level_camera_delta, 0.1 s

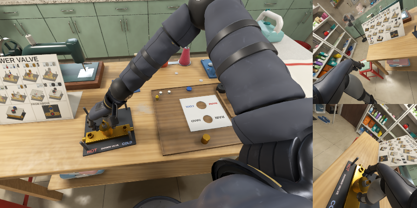R -210 512 307, 0 100 0, -100 0 -4, 49, tips 15 15 124, 24 78 125, 6 79 125, -10 40 66, -21 39 60. L -524 280 -102, 0 100 0, 65 0 -76, 96, tips 15 12 123, 21 -106 124, 4 -106 125, -13 -107 122, -28 -104 102. Base. Head -30 50. Camera 594, 0 77 64, 100 0 0

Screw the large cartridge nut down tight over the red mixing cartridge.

R500499501500493500500t500499500i500500500m499500500r500500500l500500500 L500500500t500500500 B500500500
